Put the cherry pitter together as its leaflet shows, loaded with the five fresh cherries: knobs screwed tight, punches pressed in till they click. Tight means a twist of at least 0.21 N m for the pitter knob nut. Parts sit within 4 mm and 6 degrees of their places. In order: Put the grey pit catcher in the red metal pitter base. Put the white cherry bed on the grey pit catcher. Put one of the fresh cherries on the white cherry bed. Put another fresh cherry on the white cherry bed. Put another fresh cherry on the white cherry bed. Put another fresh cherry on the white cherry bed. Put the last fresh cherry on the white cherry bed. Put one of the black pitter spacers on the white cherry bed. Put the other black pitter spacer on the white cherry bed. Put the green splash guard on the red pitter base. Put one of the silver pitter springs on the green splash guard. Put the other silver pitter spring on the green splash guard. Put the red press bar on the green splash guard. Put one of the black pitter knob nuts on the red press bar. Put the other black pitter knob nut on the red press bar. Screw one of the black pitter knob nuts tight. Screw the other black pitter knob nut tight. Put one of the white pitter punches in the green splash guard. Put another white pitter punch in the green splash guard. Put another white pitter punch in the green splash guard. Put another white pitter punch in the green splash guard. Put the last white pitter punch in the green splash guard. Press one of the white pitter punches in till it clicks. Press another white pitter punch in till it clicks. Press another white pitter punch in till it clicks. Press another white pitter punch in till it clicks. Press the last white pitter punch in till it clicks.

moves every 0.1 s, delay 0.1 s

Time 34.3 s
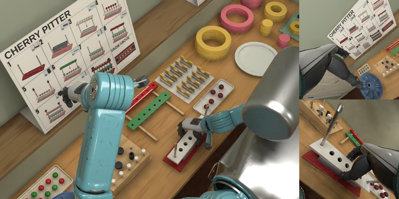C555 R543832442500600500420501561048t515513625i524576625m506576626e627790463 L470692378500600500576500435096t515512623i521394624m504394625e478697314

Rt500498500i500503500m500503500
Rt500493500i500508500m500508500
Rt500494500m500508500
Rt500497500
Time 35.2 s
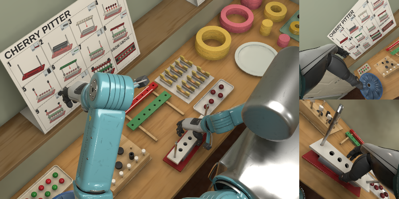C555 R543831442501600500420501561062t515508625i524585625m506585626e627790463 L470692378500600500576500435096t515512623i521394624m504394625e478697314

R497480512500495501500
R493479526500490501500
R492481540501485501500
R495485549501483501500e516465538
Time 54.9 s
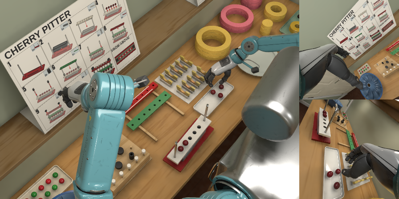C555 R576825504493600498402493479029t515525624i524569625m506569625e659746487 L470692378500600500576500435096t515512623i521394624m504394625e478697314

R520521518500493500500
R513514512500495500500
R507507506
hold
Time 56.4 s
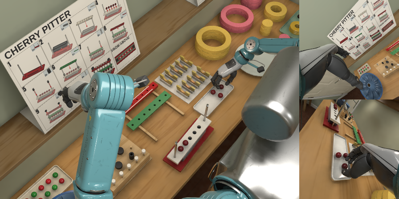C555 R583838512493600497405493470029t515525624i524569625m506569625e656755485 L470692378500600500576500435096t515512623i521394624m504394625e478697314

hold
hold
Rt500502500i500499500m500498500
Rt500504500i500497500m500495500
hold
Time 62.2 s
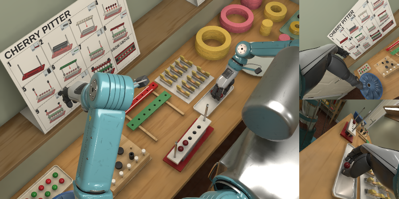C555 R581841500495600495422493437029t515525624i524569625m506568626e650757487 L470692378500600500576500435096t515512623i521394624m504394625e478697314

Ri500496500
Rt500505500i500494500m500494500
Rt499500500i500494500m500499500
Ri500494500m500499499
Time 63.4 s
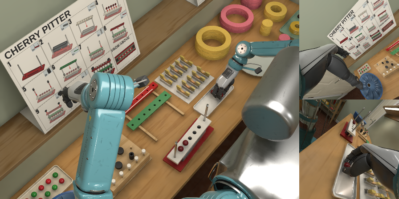C555 R581839500495600495422493438015t516531624i524560625m506562625e651757487 L470692378500600500576500435096t515512623i521394624m504394625e478697314

R478473487500512500500
R469472482500516500500m500496499
R465472479500518501500
R464473476500519501500t501509498
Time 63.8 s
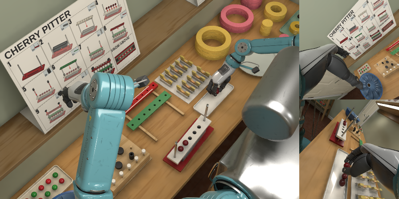C555 R573828496495600497413494451016t515530624i523560625m506561625e654751488 L470692378500600500576500435096t515512623i521394624m504394625e478697314

R465475473499519500500t501510498i500496499m500495498e493494505
R465476471499518500500t501511497e488497506
R465478468499518500500i499495498e485506504
R467482465500519500500m499494497
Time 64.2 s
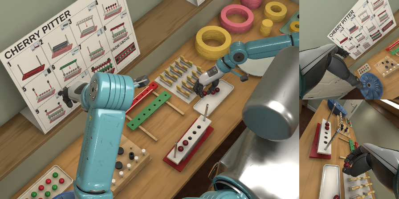C555 R558817485494600499403494475015t515531624i524560626m507562625e651748490 L470692378500600500576500435096t515512623i521394624m504394625e478697314

R471486462500519501500
R476492458500519501500
R480499456500519501500
R487507454500520500500
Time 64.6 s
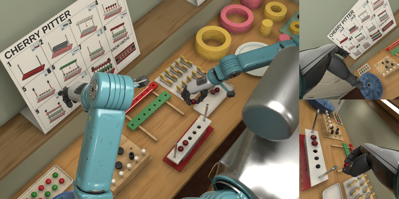C555 R546812469494600500400494501015t515531624i523559625m506561625e642758489 L470692378500600500576500435096t515512623i521394624m504394625e478697314

R494514454500519500500
R500519457500518500500
R504520463501516501500
R504516473501512501500
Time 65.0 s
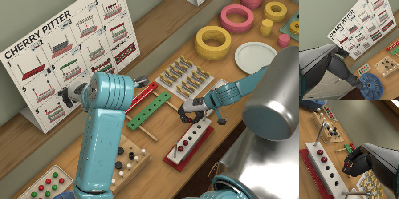C555 R542817450494600501404494528015t515531624i523559625m506561625e632775480 L469692378500600500576500435096t515512623i521394624m504394625e478697314

R503511483500508500500
R502507492
R501504496t500507498i500497499m500496499
R500501499501500500500
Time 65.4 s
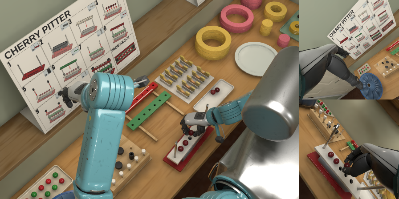C555 R544822442494600502409493541015t515531624i523559625m506561625e630784472 L470692378500600500576500435096t515512623i521394624m504394625e478697314

hold
hold
hold
hold
R499507499
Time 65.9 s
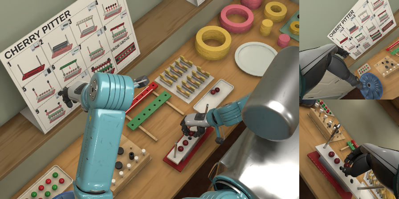C555 R544822441494600503409493541015t515530624i524560625m506561625e630784471 L470692378500600500576500435096t515512623i521394624m504394625e478697314

R499514499499501500500
R500515499e501501499
R500512500
R500507500
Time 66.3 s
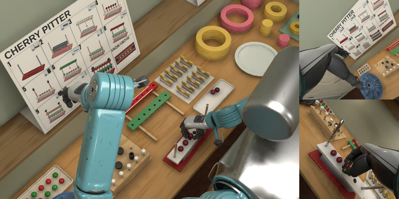C555 R543826441494600502409493541015t515530624i524560625m506561625e630785471 L470692378500600500576500435096t515512623i521394624m504394625e478697314

hold
R500500500
hold
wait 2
Rt500506499i500498500m500497499
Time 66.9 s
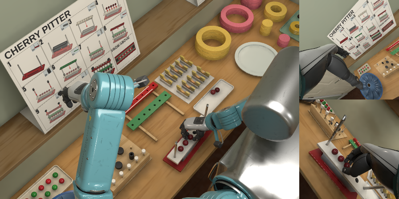C555 R543828441494600502409493541015t515530624i524560625m506561625e630785471 L470692378500600500576500435096t515512623i521394624m504394625e478697314

Rt500502500i500499500m500499500
Rt500499500i500501500m500501500
Rt500499500m500501500
R500500500t500498500i500502500m500502500
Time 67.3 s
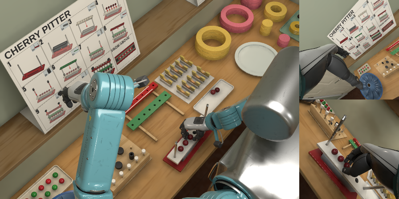C555 R543828441494600502409493541017t515529624i524560625m506562626e630785471 L470692378500600500576500435096t515512623i521394624m504394625e478697314

Rt500497500i500503500m500502500
Rt500494500i500507500m500506500
Rt500494500
Rt500495500
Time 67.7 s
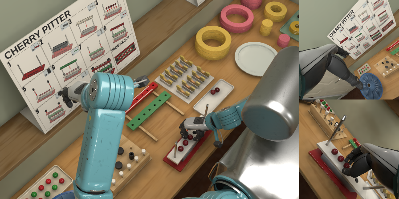C555 R543828441494600502409493541023t515526624i524564625m506565626e630785471 L470692378500600500576500435096t515512623i521394624m504394625e478697314

Rt500499500
Rt500502500
R500498500
R500496500
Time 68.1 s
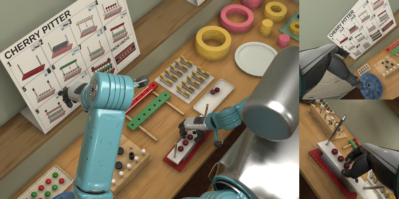C555 R543828441494600502409493541030t515523624i524568625m506569626e630785471 L470692378500600500576500435096t515512623i521394624m504394625e478697314

R499489502
R499483506500501500500
R497481520500503500500
R495481534500505500500
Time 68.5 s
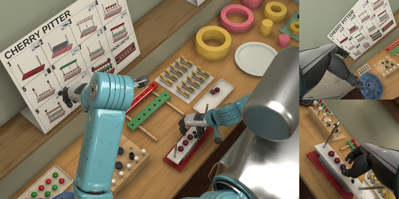C555 R543823443493600502410493542029t515525624i524568625m506569626e630784472 L470692378500600500576500435096t515512623i521394624m504394625e478697314

R497484546500506500500
R501487552500507500500
R507491555500507500500
R513495554501507500500e523473517
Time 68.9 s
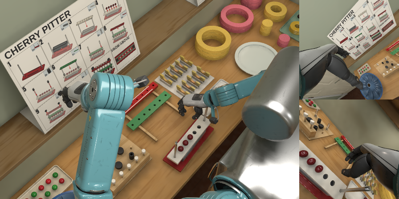C555 R543816462494600503414493550029t515525624i524568625m506569626e633777479 L470692378500600500576500435096t515512623i521394624m504394625e478697314

R521501552501507500500
R527505549500507500500
R533511544500507500500
R536515540500507500500
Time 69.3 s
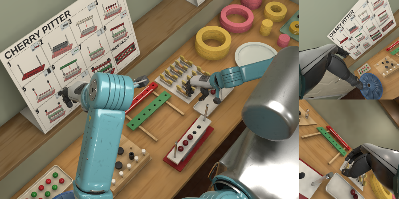C555 R552817484494600504419493559029t515525624i524568625m506569626e645766484 L470692378500600500576500435096t515512623i521394624m504394625e478697314

R539519536500507500500
R540522533500507500500
R538524530500506500500
R534524528501506500500
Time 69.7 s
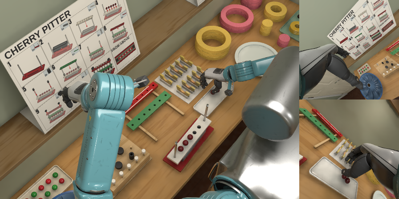C555 R568826499495600504426493567029t515525624i524568625m506569626e658756484 L470692378500600500576500435096t515512623i521394624m504394625e478697314

R525519521501505500500
R515513514
R507507508500501500500
R503503503
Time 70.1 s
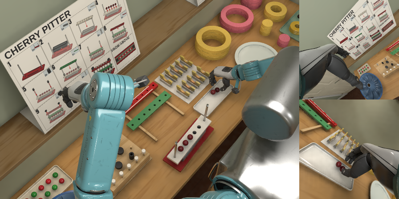C555 R578833507495600505429493570029t515525624i524568625m506569626e662753483 L470692378500600500576500435096t515512623i521394624m504394625e478697314

hold
R500500500
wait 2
R503508499
R505516499
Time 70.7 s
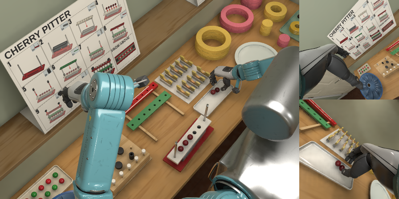C555 R578833507495600505430493571029t515525624i524568625m506569626e663753482 L470692378500600500576500435096t515512623i521394624m504394625e478697314

R504519499
R501516500
R500510500
hold
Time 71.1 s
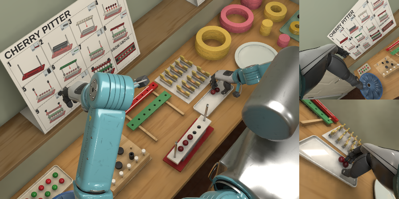C555 R579840507495600505430493571029t515525624i524568625m506569626e662756481 L470692378500600500576500435096t515512623i521394624m504394625e478697314

hold
Rm501500499
hold
Rt500505500i499495500m500494500
Rm500496500
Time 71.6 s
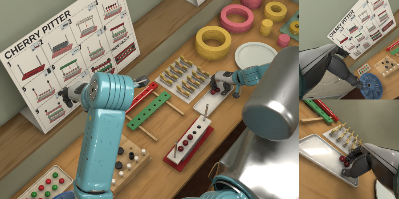C555 R579841507495600505430493571029t515525624i524568625m507569625e662757481 L470692378500600500576500435096t515512623i521394624m504394625e478697314

Rt500505500i500495500m500495500
Rt500504500i500495500m500495500
Rt500504500i500495500m500495500
Rt500499500i500499500m500495500
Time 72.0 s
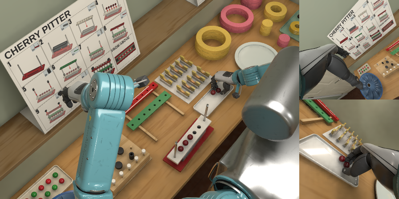C555 R579841507495600505430493571019t515529625i524563626m507563625e662757481 L470692378500600500576500435096t515512623i521394624m504394625e478697314

Rt501504499i500498499m500499499
Rt501509497i499497498m500498498
Rt501512497i499496499
Rt500508498i499497499
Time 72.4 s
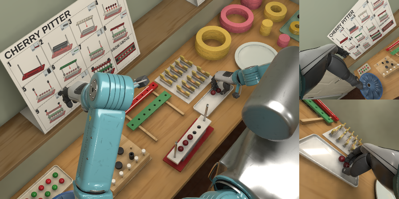C555 R579841507495600505430493571017t515529624i524561625m507562625e662757481 L470692378500600500576500435096t515512623i521394624m504394625e478697314

R500495499i499496499m499497499e499494504
R499485499i499495499
R493478495500499500500t501507498
R483476487500497500500m500496499
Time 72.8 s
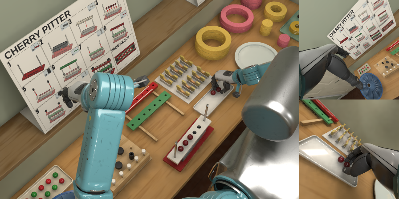C555 R579838507495600505430493571016t515531624i524562625m506562625e662754482 L470692378500600500576500435096t515512623i521394624m504394625e478697314

R474476478500495500500t501508498
R467476472500494499500
R463477469500493500500
R462479467499493500500
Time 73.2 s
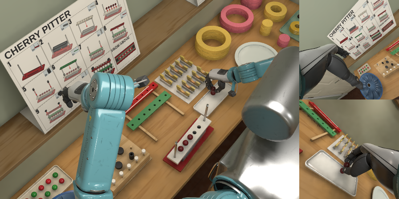C555 R570828499495600505425493566016t515531624i524562626m506562625e659755483 L470692378500600500576500435096t515512623i521394624m504394625e478697314

R463481466500493500500t501509498
R463482464500493500500i500495498
R465485462500493500500e467521499
R469488458500493500500m500496498e466520497
